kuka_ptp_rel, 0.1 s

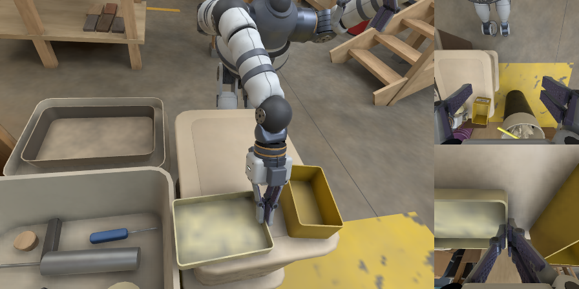R joints 143 4 17 50 -26 -40 14, 693 -188 780, 47 1 -88, -2 100 0, 2. L joints 165 24 92 83 -46 -114 69, 344 101 1066, 0 0 -100, 0 100 0, 120. Torso joints 339. Camera 890 -392 1251, -65 21 -73, 18 98 12

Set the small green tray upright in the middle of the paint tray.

R: PTP_REL {A1 0.75, A2 -0.16, A3 0.13, A4 -0.72, A5 0.19, A6 -1.57, A7 -0.31}
R: GRIP(0.0)
